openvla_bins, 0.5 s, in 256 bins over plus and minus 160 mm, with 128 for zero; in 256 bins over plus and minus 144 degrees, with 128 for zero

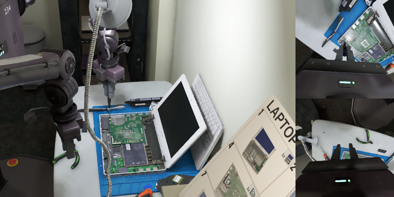R -224 146 1084, -4 81 59, -47 -54 70, 26. L -136 -18 1360, -3 81 59, 73 42 -54, 11. Base. Camera 916, 4 -81 -59

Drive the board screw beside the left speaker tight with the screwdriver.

128 128 128 128 128 128 61 128 128 128 130 84 96 0 128 128 128
